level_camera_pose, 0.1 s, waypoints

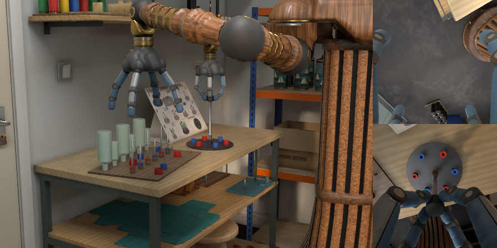R 114 303 2325, 1 100 0, 100 -1 -9, 27, tips 0 -23 179, 24 0 179, 0 23 178, -23 0 179. L -127 222 1492, 0 100 0, 27 0 96, 195, tips 0 110 179, 110 0 179, 0 -110 179, -110 0 179. Base. Camera 1357, 0 18 98, 100 0 0
R528576831501600500600499491027t500500500i500500500m500500500r500500500 L468555623500600500527500596195t500500500i500500500m500500500r500500500 B500500500

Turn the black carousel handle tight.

R529576831501600500598499480013t500512494i480500490m500483491r519500490 B501500500
